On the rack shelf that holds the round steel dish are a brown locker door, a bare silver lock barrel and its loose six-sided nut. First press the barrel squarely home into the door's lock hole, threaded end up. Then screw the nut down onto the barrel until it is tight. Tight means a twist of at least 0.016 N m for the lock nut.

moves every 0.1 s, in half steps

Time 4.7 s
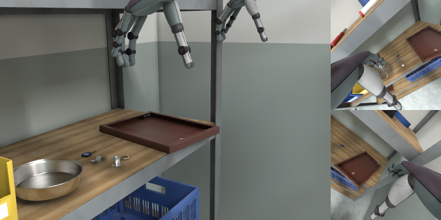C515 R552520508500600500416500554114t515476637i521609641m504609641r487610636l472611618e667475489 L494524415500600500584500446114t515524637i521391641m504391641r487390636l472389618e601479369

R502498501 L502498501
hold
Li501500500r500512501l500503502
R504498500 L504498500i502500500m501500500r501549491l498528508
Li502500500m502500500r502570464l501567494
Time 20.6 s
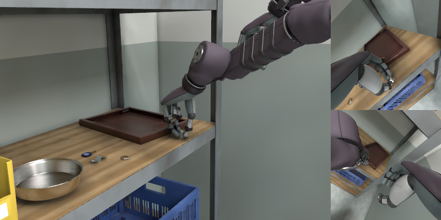C515 R561539504500600500416500554029t515520639i521564640m504564640r488566636l473568621e677495492 L507585493500600500575500433010t514472639i524446640m507448640r491463557l477464552e582505404

hold
hold
Lt502490498
Lt501493498i499504499m500503499
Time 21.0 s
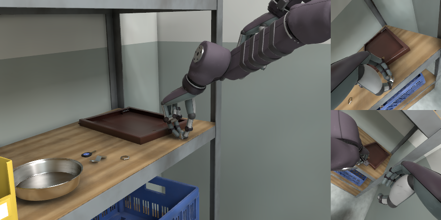C515 R561539504500600500416500554029t515520639i521564640m504564640r488566636l473568621e677495492 L507585493500600500575500434011t515472639i524446640m507448640r491463557l477464552e582505404

Lt500498500i499502500m500501500
Lt499501500i500499500m500499500
Lt499503500i500497500m500497500
Lt500505500i500495500m500494500
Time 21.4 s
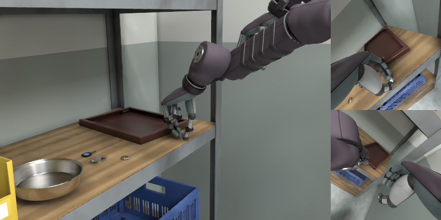C515 R561539504500600500416500554029t515520639i521564640m504564640r488566636l473568621e677495492 L507586493500600500575500434016t514475639i525443641m507445640r491463557l477464552e582505404

Lt500505500i499494500m500491500r500502505l501502504
Lt501502500i499497500m500494500r500504508l501504507
Lr500504508l501503507
L502496501r500501507l500501505
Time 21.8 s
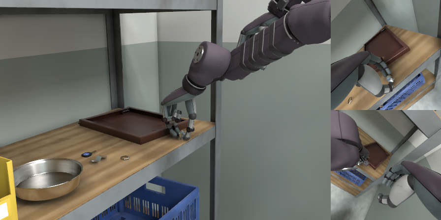C515 R561539504500600500416500554029t515520639i521564640m504564640r488566636l473568621e677495492 L507586493500600500575500434024t515478639i524439641m507438640r491468566l478468560e582505404

L500482500r500500505l500500503
L497466501t500503500i500497500m500497500r500500503l500500502
L481452503
L465452505500502500500
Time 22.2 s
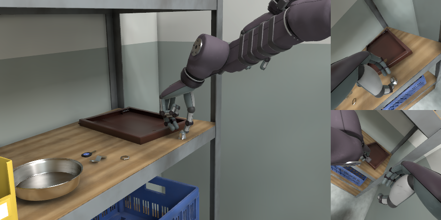C515 R561539504500600500416500554029t515520639i521564640m504564640r488566636l473568621e677495492 L505580493500600500575500434029t515480639i524436641m507435640r491468570l478468562e582505404

L446464510
L436482514
L439500518
L450512521
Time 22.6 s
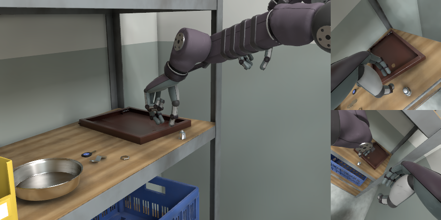C515 R561539504500600500416500554029t515520639i521564640m504564640r488566636l473568621e677495492 L495577496500600500574500433030t515480639i524436641m507435640r491468570l478468562e576510409

L470512514
hold
hold
hold
hold
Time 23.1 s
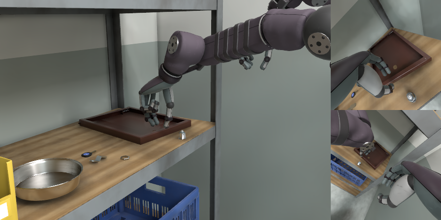C515 R561539504500600500416500554029t515520639i521564640m504564640r488566636l473568621e677495492 L492579498500600500574500433030t515480639i524436641m507435640r491468570l478468562e573512411

L500512500t500499500e493506497
L500526500500502500500t501494499i500503499m500502499r500500499
L500534500t500497500i500503500m500503500r500500501
L502530501t500493499i500503499m500503499r500500499
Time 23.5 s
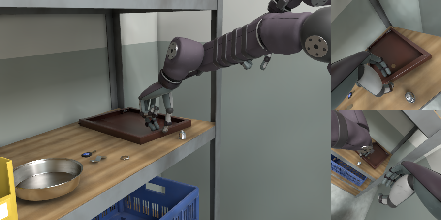C515 R561539504500600500416500554029t515520639i521564640m504564640r488566636l473568621e677495492 L492583498500600500574500433024t515476639i524439640m507438640r491468570l478468562e572513411

L500518500t500501501i500500501m500502501r500500501
hold
hold
Lt500495500i500506500m500505500
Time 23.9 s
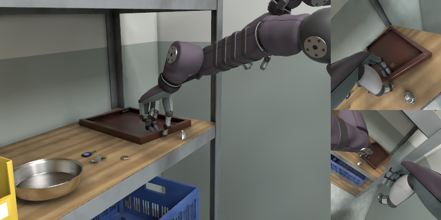C515 R561539504500600500416500554029t515520639i521564640m504564640r488566636l473568621e677495492 L491585498500600500574500433024t515477640i524438641m507439641r491468570l478468562e572514411

Lm500506500
Lt500495500i500506500m500506500
Lt500495500i500506500m500506500
Lt500495500i500506500m500506500
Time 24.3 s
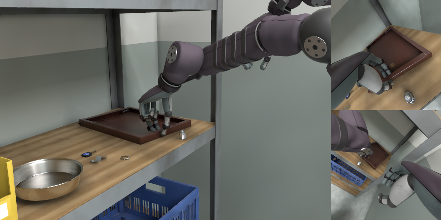C515 R561539504500600500416500554029t515520639i521564640m504564640r488566636l473568621e677495492 L491585498500600500574500433008t515471640i524447641m507448641r491468571l478468562e572514411

Lt500500499i500506500m500506500
Lt500501499i500501499m500506499
Lt500490497i499505497m499503497r500500498
Lt501481495i498508496m499505496r500500496l500500497
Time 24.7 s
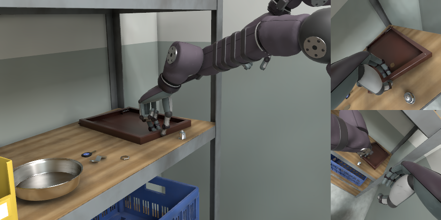C515 R561539504500600500416500554029t515520639i521564640m504564640r488566636l473568621e677495492 L491585498500600500574500433004t515470639i524450641m506451640r491468569l478468562e572514412

Lt502476493i497511495m499507495
Lt502479493r500500496l500500497
Lt502481494i497512495m500508496r500499496l500499497
Ll500499497
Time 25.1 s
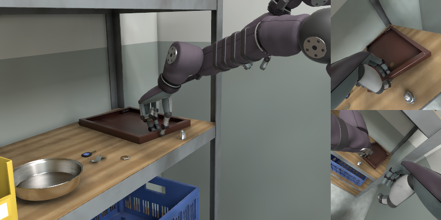C515 R561539504500600500416500554029t515520639i521564640m504564640r488566636l473568621e677495492 L491585498500600499574499433001t515466639i524449641m507452640r491467564l478467557e572514412

Lr500499497l500499497
Lr500499497l500499497
hold
Lr500499497l499499498
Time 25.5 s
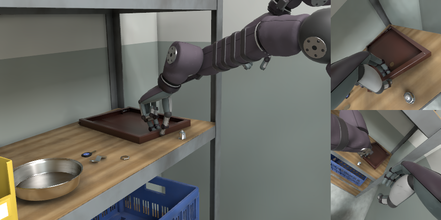C515 R561539504500600500416500554029t515520639i521564640m504564640r488566636l473568621e677495492 L491585498501600499574499433000t515466639i524449641m507452640r491466560l478466554e571514412

hold
hold
L501494498r500498499l500499499
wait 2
L503478499497500497500
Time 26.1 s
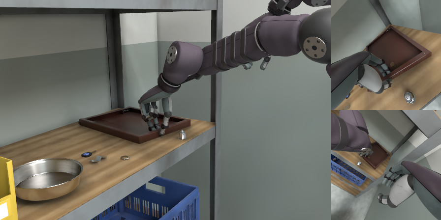C515 R561539504500600500416500554029t515520639i521564640m504564640r488566636l473568621e677495492 L491585498501600499574499433000t515466639i524449641m507452640r491463558l477465552e571514412

L505460498492500492500
L515448489489500489500
L529450477488502486500i497513494
L541458465t503484494
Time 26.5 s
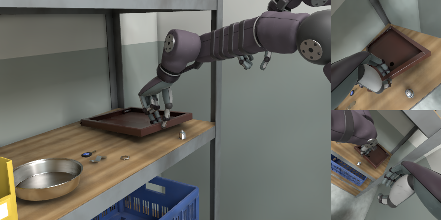C515 R561539504500600500416500554029t515520639i521564640m504564640r488566636l473568621e677495492 L494578496507600493574490433000t515465639i524449641m507452640r491463558l477465552e571515412

L550470458496502494500
L553486455
L556494454500500500500
L556498454
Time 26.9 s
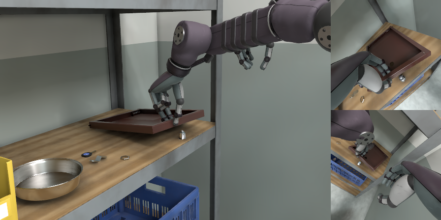C515 R561539504500600500416500554029t515520639i521564640m504564640r488566636l473568621e677495492 L503575488510599491573487433000t516465638i525449641m507452640r491463558l477465552e577509405

L555500456503500503500
L547504461
L536506470505500504500t502484495i496514493
L522504483
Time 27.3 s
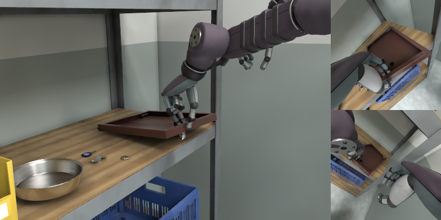C515 R561539504500600500416500554029t515520639i521564640m504564640r488566636l473568621e677495492 L511577481508599492573489433000t516465638i525449641m507452640r491463558l477465552e583503396

hold
hold
hold
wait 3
L501498498
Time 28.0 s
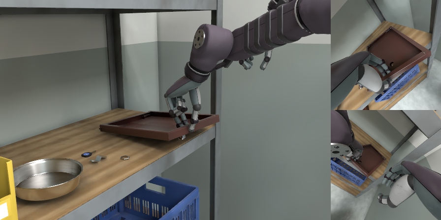C515 R561539504500600500416500554029t515520639i521564640m504564640r488566636l473568621e677495492 L512577480508599493574489433000t515465639i525449641m507452640r491463558l477465552e584503395

hold
hold
hold
L500498500
L499500502503500503500
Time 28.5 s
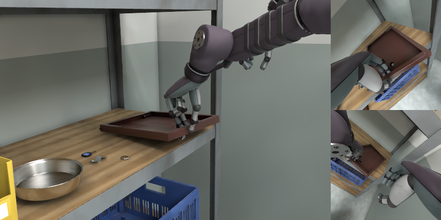C515 R561539504500600500416500554029t515520639i521564640m504564640r488566636l473568621e677495492 L512577480508599493573489433000t515465639i525449641m507452640r491463558l477465552e584503395

L499504502505500504500
L502508501507500505500
L503510499507500505500
L503510499507502505500
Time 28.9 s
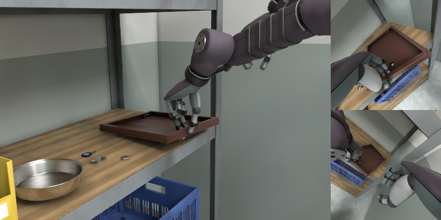C515 R561539504500600500416500554029t515520639i521564640m504564640r488566636l473568621e677495492 L511579480506600495574493433000t515465639i525449641m507452640r491463558l477465552e585502394

L503508499504502506500
L503506499505500504500
L503502499
L503502499
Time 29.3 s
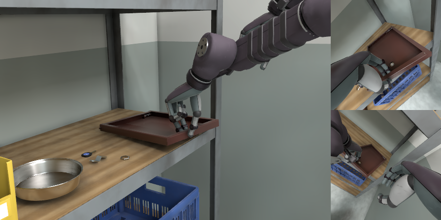C515 R561539504500600500416500554029t515520639i521564640m504564640r488566636l473568621e677495492 L511581480504600497574495433000t515465639i525450640m507452640r491463558l477465552e585502393

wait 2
L504500502
L506500502
L507498503
L506494502
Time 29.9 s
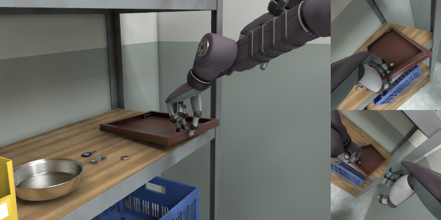C515 R561539504500600500416500554029t515520639i521564640m504564640r488566636l473568621e677495492 L512581480504600497574496433000t515465639i524450640m507453639r491463558l477465552e585502393

hold
L504494500
L503498499
L503500499
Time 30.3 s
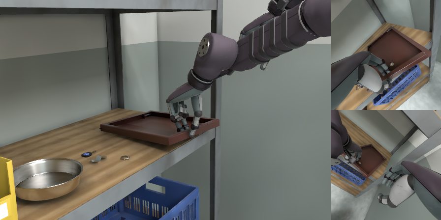C515 R561539504500600500416500554029t515520639i521564640m504564640r488566636l473568621e677495492 L512581481504600497574495433000t515465639i524450640m507453639r491463558l477465552e586502393

L500502496
L497500492t504484495i496514494m499506497
L497498492
L498494495
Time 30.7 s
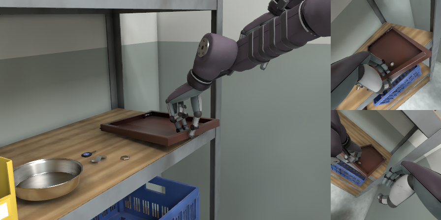C515 R561539504500600500416500554029t515520639i521564640m504564640r488566636l473568621e677495492 L512581480504600497574496433000t516465639i524450640m506453639r491463558l477465552e586502393

L500494496
L502496496
L503498499
L503502499
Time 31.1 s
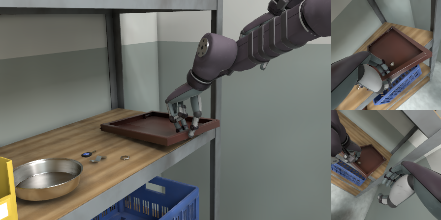C515 R561539504500600500416500554029t515520639i521564640m504564640r488566636l473568621e677495492 L511581480504600497574495433000t516465639i524450640m506453639r491463558l477465552e586502393

L506502502
L508502506
L508498506
L507496503
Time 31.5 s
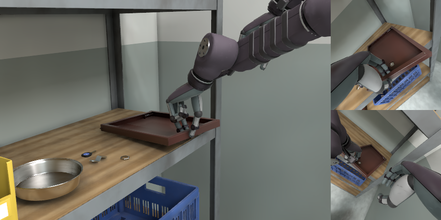C515 R561539504500600500416500554029t515520639i521564640m504564640r488566636l473568621e677495492 L512581480503600497574496433000t516465639i524450640m506453639r491463558l477465552e586502393

hold
L504496500
L504498500
L503502499
L500502496
L496502494
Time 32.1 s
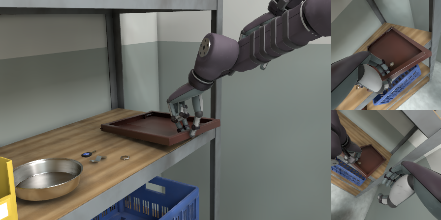C515 R561539504500600500416500554029t515520639i521564640m504564640r488566636l473568621e677495492 L512581480503600498574496433000t516465639i524450640m506453639r491463558l477465552e586502393

L497500492
L499496493
hold
hold
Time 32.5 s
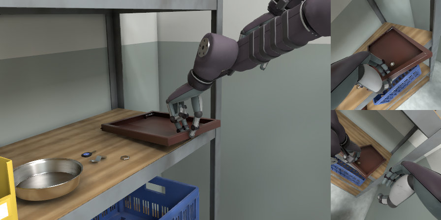C515 R561539504500600500416500554029t515520639i521564640m504564640r488566636l473568621e677495492 L512581479504600497574495433000t516465639i524450640m506453639r491463558l477465552e586502393

R503498499 L503500499
L503502499
L502504501
L504506502
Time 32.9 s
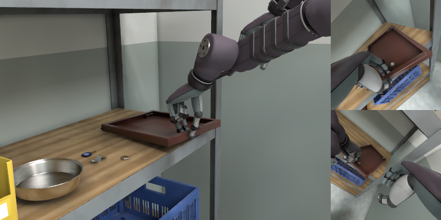C515 R561539504500600500416500554029t515520639i521564640m504564640r488566636l473568621e677495492 L512581479503600497574496433000t516465639i524451640m506453639r491463558l477465552e586502392

hold
hold
hold
L504498502
L504494502
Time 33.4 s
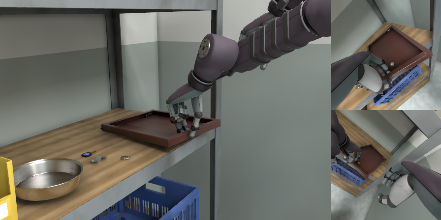C515 R561539504500600500416500554029t515520639i521564640m504564640r488566636l473568621e677495492 L512581479503600498574496433000t515466639i524451640m506453639r491463558l477465552e586502393

L501492503
L500494504t502484495m499505498
L498498504
L498504504
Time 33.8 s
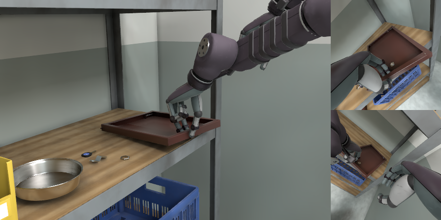C515 R561539504500600500416500554029t515520639i521564640m504564640r488566636l473568621e677495492 L512581480504600497574495433000t515466639i524451640m506453640r491463558l477465552e586502393

L498504499
L497504497
L500500496
L500496496
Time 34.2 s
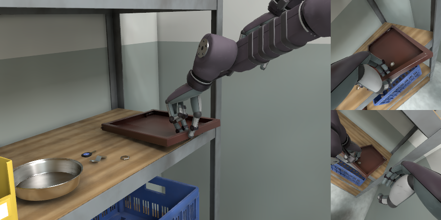C515 R561539504500600500416500554029t515520639i521564640m504564640r488566636l473568621e677495492 L511581480504600498574496433000t515466639i524451640m506453640r491463558l477465552e586502393

L502496496
hold
L503502497
L503504499
